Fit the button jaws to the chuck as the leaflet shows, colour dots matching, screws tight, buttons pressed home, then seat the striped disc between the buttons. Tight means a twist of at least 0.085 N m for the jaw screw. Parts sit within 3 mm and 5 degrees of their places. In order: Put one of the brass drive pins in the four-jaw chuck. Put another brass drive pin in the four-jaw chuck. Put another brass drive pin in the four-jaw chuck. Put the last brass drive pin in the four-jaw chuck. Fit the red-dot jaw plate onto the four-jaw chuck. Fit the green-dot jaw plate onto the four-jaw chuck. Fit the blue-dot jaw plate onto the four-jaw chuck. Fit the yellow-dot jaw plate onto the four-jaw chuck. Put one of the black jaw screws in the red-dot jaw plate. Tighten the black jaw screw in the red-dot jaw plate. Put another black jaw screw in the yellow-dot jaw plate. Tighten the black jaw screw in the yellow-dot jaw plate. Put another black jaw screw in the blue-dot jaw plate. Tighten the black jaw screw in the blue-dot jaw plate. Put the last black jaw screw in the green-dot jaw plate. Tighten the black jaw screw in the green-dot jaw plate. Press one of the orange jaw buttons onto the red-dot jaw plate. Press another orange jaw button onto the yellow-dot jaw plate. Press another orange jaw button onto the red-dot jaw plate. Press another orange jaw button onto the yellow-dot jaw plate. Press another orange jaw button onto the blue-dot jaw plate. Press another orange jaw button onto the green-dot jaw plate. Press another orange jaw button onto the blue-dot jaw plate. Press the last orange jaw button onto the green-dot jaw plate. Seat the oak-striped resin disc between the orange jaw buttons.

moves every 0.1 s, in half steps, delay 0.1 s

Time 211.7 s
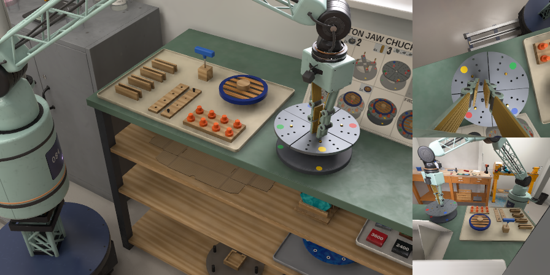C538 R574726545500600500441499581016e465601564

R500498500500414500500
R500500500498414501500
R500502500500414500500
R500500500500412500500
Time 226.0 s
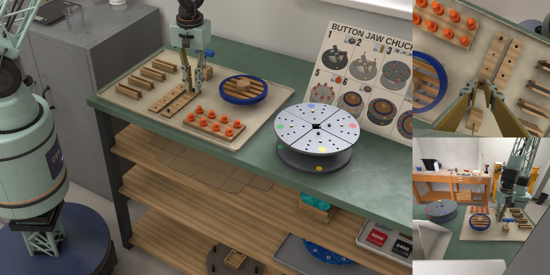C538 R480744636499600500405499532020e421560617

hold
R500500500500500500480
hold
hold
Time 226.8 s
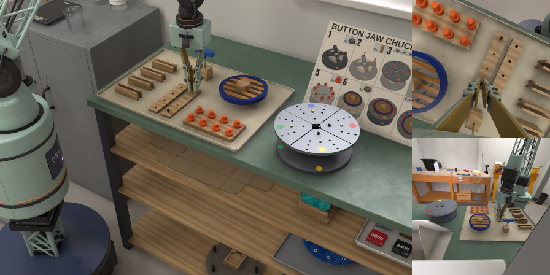C538 R480744636500600500405500532008e421560617

R511440490
R526434478
R551444459
R573462443
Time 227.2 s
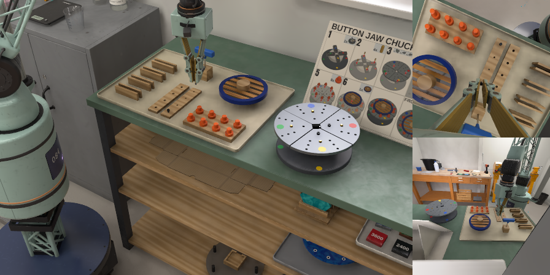C538 R483732634500600500405500532007e414555613

R587476434
R588476431
R588478430
R588480430
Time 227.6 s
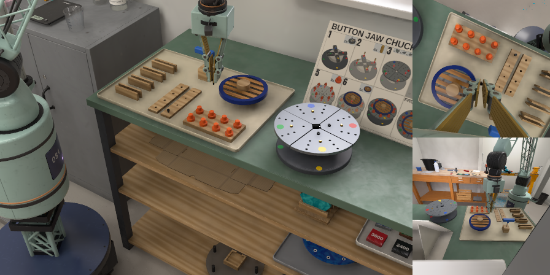C538 R500726621498600501405498532007e419557605

R590480429
R590480429
R590478429
R588478430
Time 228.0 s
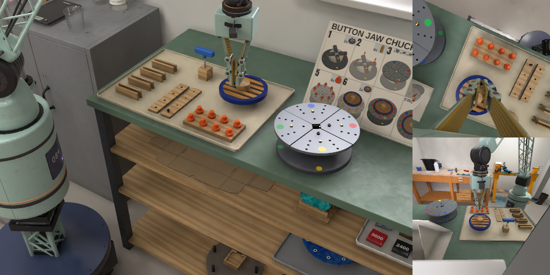C538 R518721607498600501405498532007e427561598

R588480430
R588480430
R590480429
R590480429
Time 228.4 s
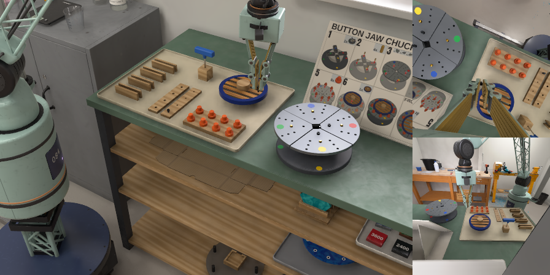C538 R536716593498600501405498532007e436568591

R590480429
R588480430
R588480430
R588482431
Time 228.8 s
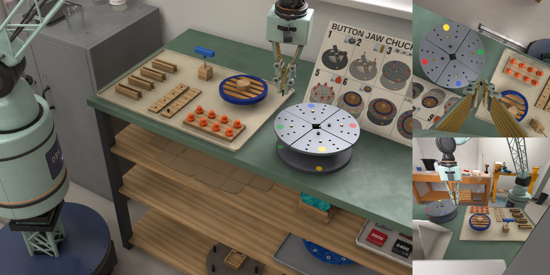C538 R554711579498600501405498532007e447577584

R583486435
R575494440
R558516454
R538538470
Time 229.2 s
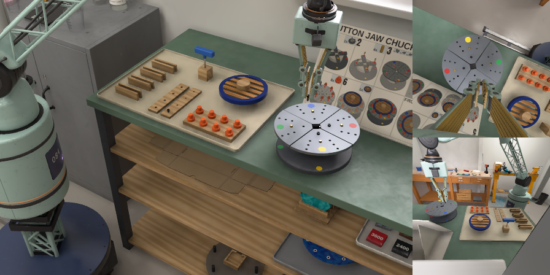C538 R570708567498600501405498532007e458589577

R521544487
R506536494
R502518499
R500508500
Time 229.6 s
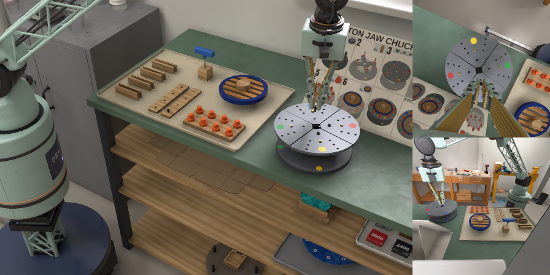C538 R574716564499600500405499532007e463596575

hold
hold
R500510500496500499500
R500520500492500501500
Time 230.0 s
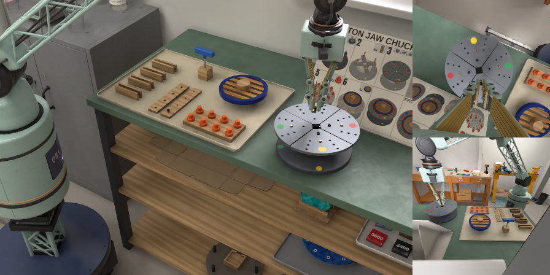C538 R574716564500600500405500532007e463595575

R500526500492500501500
R500524500
R500520500
R500516500
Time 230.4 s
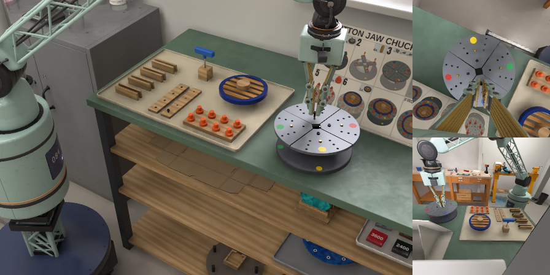C538 R574721564499600496405501532007e464597577

R500510500
hold
hold
hold
R500500500499534498500
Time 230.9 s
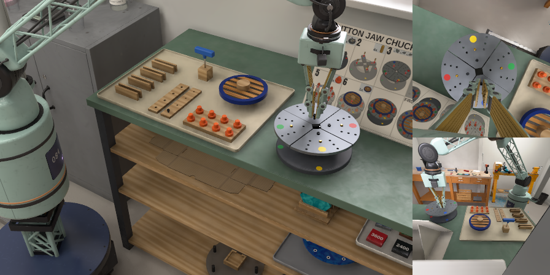C538 R574723564500600496405501532007e464597577

R498500501499568496500
R498500501501586496500
R498500501501584496500
R498500501501584497500
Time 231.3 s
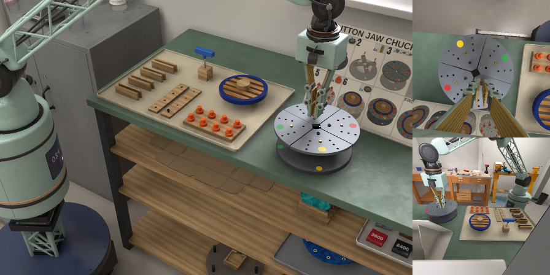C538 R574723564500600495424503565007e464597577

R498500501499584498500
R499500503499584498500
R499500503501586496500
R499500503501586496500
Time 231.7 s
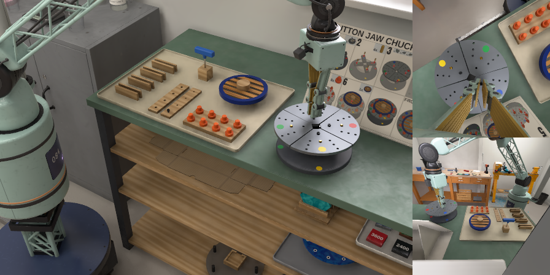C538 R574723564500600496475504597007e464597577

R501500502501586496500
R501500502501584497500
R501500502501584497500
R501500502501586496500
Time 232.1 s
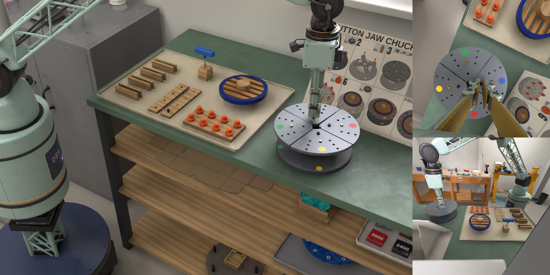C538 R574723565500600496536504593007e464597577

R501502502499586496500
R501500502499586496500
R501500502501584496500
R503500501501584496500
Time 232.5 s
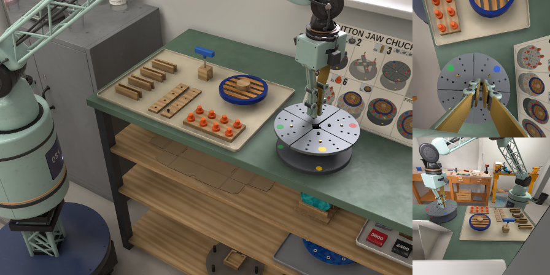C538 R574723565500600495583502555007e464597577

R503500501501586496500
R503500501501586497500
R501500502501586496500
R503500501501586496500
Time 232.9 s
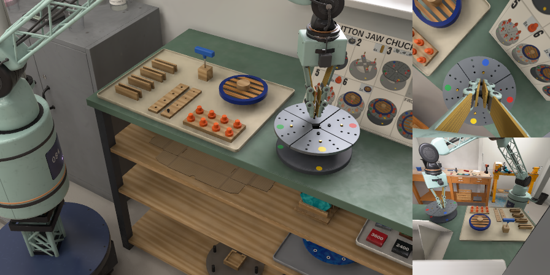C538 R574723565500600495600500497007e464597577

R503500501501586496500
R503500501501584496500
R503500501501584496500
R502500499501586496500
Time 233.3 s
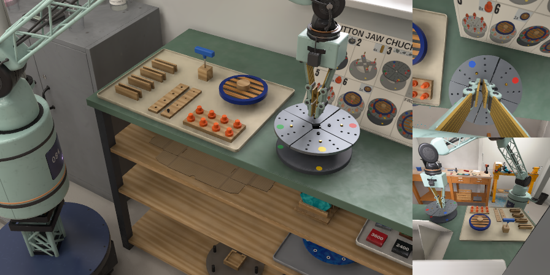C538 R575723565500600495580497440007e464597578

R502500499502586495500
R502500499501586496500
R500500500501568497500
R500500500499534498500
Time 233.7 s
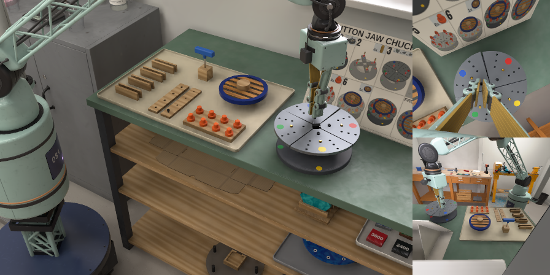C538 R575723565500600496530496405007e464598577

hold
hold
R500500500500500500500
hold
